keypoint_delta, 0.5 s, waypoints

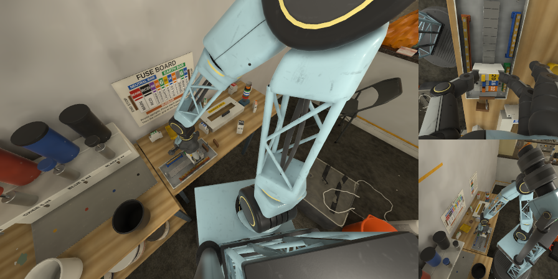R -102 672 353, -2 100 3, -65 -4 76, 37, tips 0 -30 175, 30 95 177, 0 31 177, -30 94 177. Camera 757, 0 83 55, 100 0 0

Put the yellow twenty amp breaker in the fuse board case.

R498505501491499512510500490t500537483i500500500m500445469r500500500
